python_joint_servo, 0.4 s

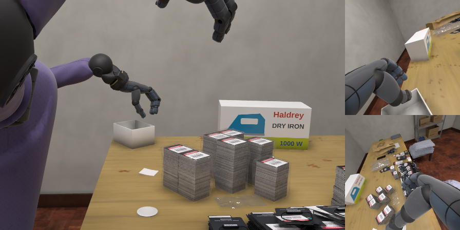R joints 90 120 -20 127 114 -90 114, 347 -435 362, 56 52 -65, 32 -85 -41, 83, tips 17 -11 104, 26 92 107, 7 92 107. L joints 89 18 -68 86 43 -65 61, 688 -1 102, 11 -32 -94, -97 16 -17, 24, tips 17 -20 105, 26 -60 106, 7 -60 106. Torso joints 159. Camera -75 -767 326, 74 64 -21, 66 -75 1
right.servo_j([1.566, 2.090, -0.348, 2.220, 1.996, -1.577, 1.992])
right.gripper.move(0.083)
right.move_thumb(0.017, -0.011, 0.104)
right.move_index(0.026, 0.092, 0.107)
right.move_middle(0.007, 0.092, 0.107)
left.servo_j([1.561, 0.309, -1.183, 1.503, 0.756, -1.129, 1.062])
left.gripper.move(0.024)
left.move_thumb(0.017, -0.020, 0.105)
left.move_index(0.026, -0.060, 0.106)
left.move_middle(0.007, -0.060, 0.106)
torso.move(0.159)

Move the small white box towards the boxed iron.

right.servo_j([1.566, 2.090, -0.347, 2.220, 1.997, -1.577, 1.993])
left.servo_j([1.546, 0.364, -1.174, 1.622, 0.741, -1.183, 1.113])
